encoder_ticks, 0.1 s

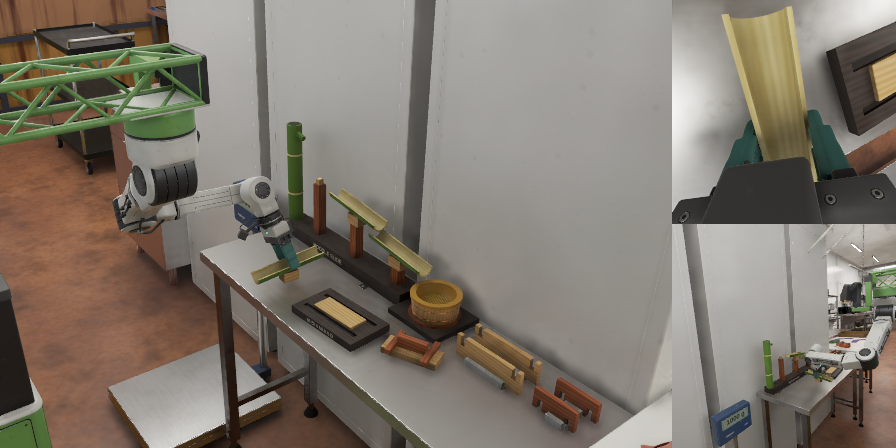R joints -91 56 95 95 -78 -76 2, 729 155 70, 19 -40 -90, -12 -92 38, 47. Torso joints 507. Camera -197 -1295 1048, 54 72 -45, 80 -60 1
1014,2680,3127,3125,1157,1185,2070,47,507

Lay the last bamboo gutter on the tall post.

1011,2706,3086,3142,1150,1178,1981,36,506
